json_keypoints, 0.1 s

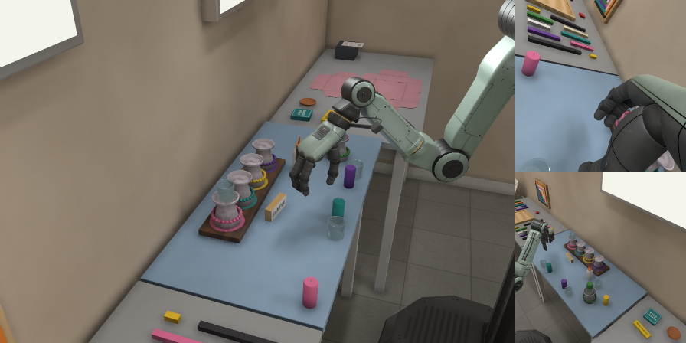R 489 305 992, 1 1 -100, 57 82 1, 67, tips 20 13 149, 31 99 150, 9 100 150, -13 49 80. Base. Camera 151 1353 1699, 38 -77 -52, -90 -44 -1
{"arm": {"points": [487.7, 303.7, 1112.1, 464.2, 269.1, 991.6, 513.8, 340.2, 992.7], "thumb": [19.6, 13.4, 148.6], "index": [31.2, 98.6, 149.8], "middle": [8.6, 99.7, 150.2], "ring": [-13.4, 48.6, 79.9]}, "base": [0.0, 0.0, 0.000]}

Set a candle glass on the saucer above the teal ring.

{"arm": {"points": [448.4, 291.9, 1074.0, 421.9, 256.6, 954.2, 474.3, 326.4, 953.8], "thumb": [19.7, 13.5, 148.6], "index": [31.2, 98.8, 149.8], "middle": [8.6, 99.8, 150.2], "ring": [-13.5, 49.0, 79.4]}, "base": [0.1, 0.0, 0.000]}
